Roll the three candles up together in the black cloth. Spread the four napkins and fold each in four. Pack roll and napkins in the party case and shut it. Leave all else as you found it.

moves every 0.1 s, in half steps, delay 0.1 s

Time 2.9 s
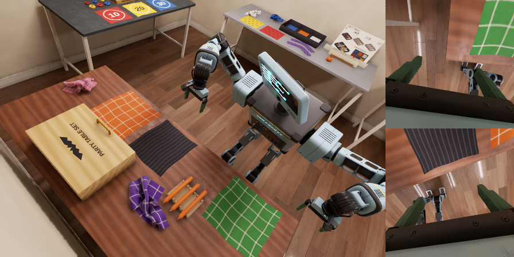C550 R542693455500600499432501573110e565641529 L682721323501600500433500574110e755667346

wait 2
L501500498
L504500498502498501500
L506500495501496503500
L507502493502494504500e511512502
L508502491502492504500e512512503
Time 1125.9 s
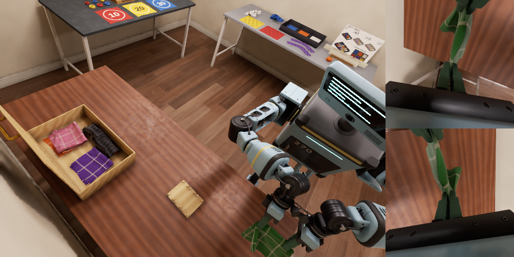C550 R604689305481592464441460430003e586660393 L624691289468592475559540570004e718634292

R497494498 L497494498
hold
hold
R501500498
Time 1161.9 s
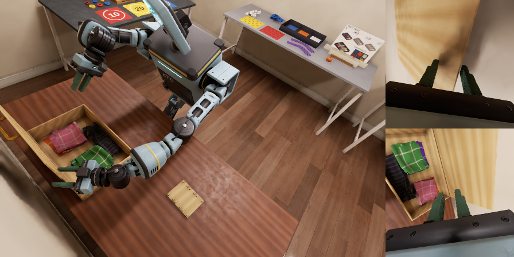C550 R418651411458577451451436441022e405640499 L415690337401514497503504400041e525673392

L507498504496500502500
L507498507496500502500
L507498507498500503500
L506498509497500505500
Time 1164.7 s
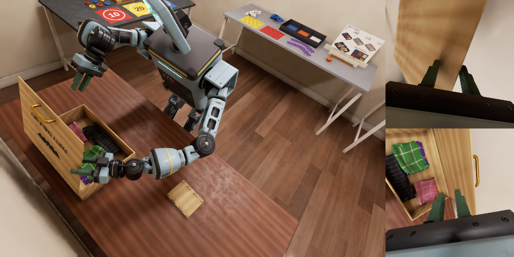C550 R418651411458577451451436441022e405640499 L426690350400497496504486401041e550688386

L507502507496500502500
L506504509496500502500
L504500508497500505500
L506502509497500505500
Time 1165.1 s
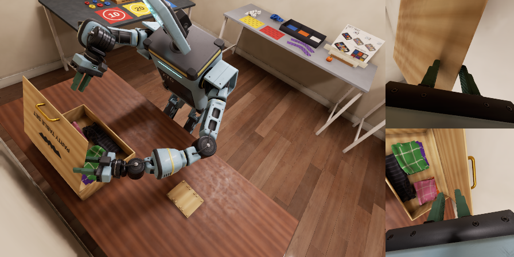C550 R418651411458577451451436441022e405640499 L428690351400495496505483402041e552691386

L506504509496500502500
L505504506496500502500
L505504506498500503500
L507502507498500503500
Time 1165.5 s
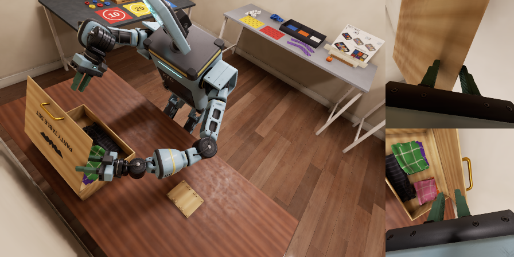C550 R418651411458577451451436441022e405640499 L429691353400493496505481402041e554694387

L507502507496500502500
L505502506496500502500
L504502505498500503500
L502504504499500502500
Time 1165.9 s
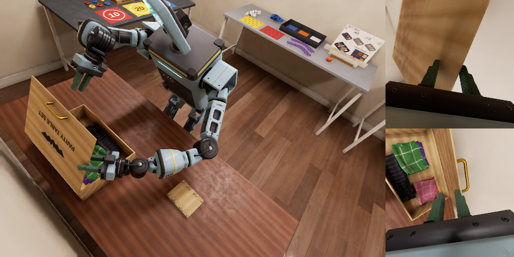C550 R418651411458577451451436441022e405640499 L430692355400491497505479402041e555696388

hold
hold
R497500498500500500497
R495502494
R491502489 L500498500
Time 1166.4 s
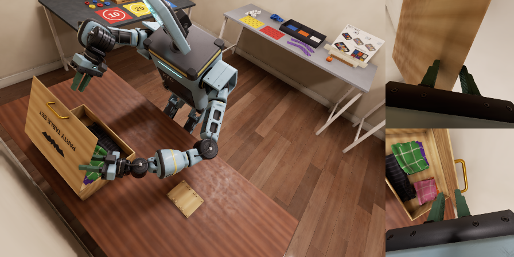C550 R417651411458577451451436441019e405640499 L430692355400491497505478403041e556697388

R486504485497500501500
R481504482
R476506479
R477506477499500502500
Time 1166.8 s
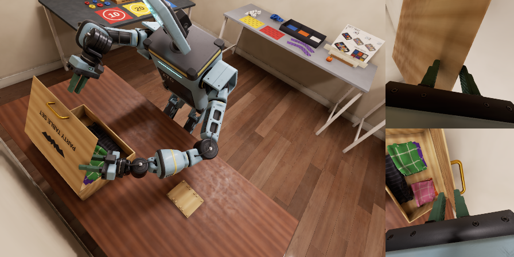C550 R414651407458576450451435442019e405641497 L430692355400491497505478403041e556696388

R478506475
R478506475497500501500
R477506477496500502500
R479508478
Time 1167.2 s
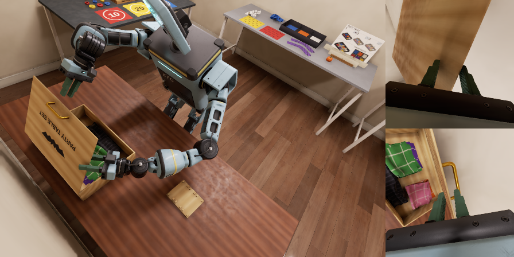C550 R410653402458576450451435442019e406642496 L430692355400491497505478403041e556696388

R480512479
R482516480
R484520482
R487520484
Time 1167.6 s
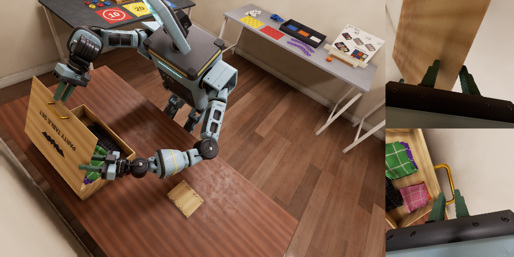C550 R405655398457575449451434443019e407644494 L430692355400491497505478403041e556696388

R489516488
R493510493
R496508495
hold
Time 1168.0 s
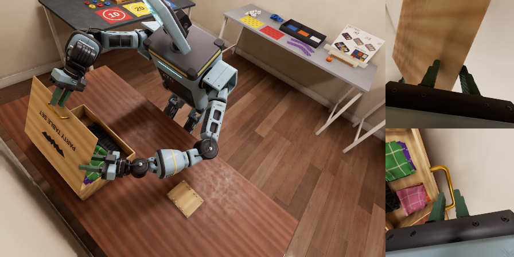C550 R403659395457575449451433443019e407646493 L430692355400491497505478403041e556696388

R498502499
hold
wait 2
R498504499
R498506496
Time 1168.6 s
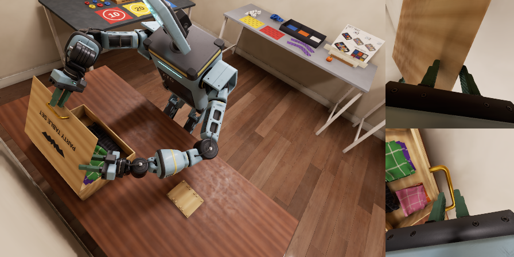C550 R403659395457575449451433443019e407646493 L430692355400491497505478403041e556696388

R496508495
R496508495
R496508495
R496506495
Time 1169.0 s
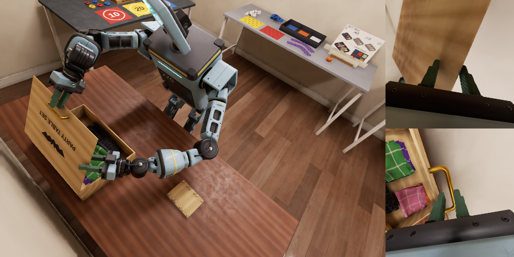C550 R402661394457575449451434443019e408647492 L430692355400491497505478403041e556696388

R496508495
R496508495
R495508494
R495508494
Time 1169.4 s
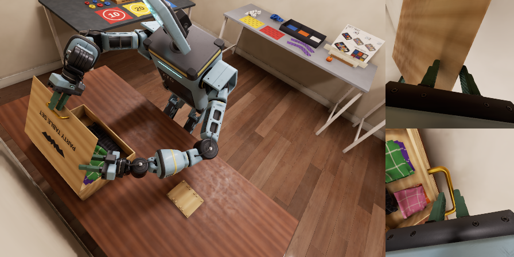C550 R401662393457575449451433443019e408648492 L430692355400491497505478403041e556696388

R500500500
hold
hold
hold
